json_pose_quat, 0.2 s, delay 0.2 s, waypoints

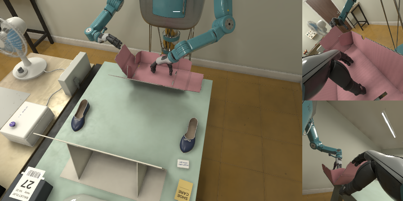R 340 -254 90, 7 87 -50, 54 39 75, 84, tips 15 -3 124, 21 96 126, 4 96 126. L 425 40 17, -1 -2 -100, 3 100 -2, 84, tips 15 3 124, 21 -96 125, 4 -96 125. Base. Camera 1296 245 850, -60 -19 -78, -28 96 -3
{"right": {"position": [0.340, -0.254, 0.090], "rotation": [0.112, -0.257, -0.825, -0.490], "gripper": 0.084, "thumb": [0.015, -0.003, 0.124], "index": [0.021, 0.096, 0.126], "middle": [0.004, 0.096, 0.126]}, "left": {"position": [0.425, 0.040, 0.017], "rotation": [0.004, -0.014, -1.000, 0.008], "gripper": 0.084, "thumb": [0.015, 0.003, 0.124], "index": [0.021, -0.096, 0.125], "middle": [0.004, -0.096, 0.125]}, "base": [0.000, 0.000, 0.000]}

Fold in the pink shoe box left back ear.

{"right": {"position": [0.298, -0.187, 0.107], "rotation": [0.069, -0.143, -0.952, -0.263]}, "left": {"position": [0.424, 0.041, 0.007], "rotation": [0.008, -0.014, -1.000, -0.005], "gripper": 0.086, "index": [0.022, -0.097, 0.125], "middle": [0.003, -0.101, 0.126]}}
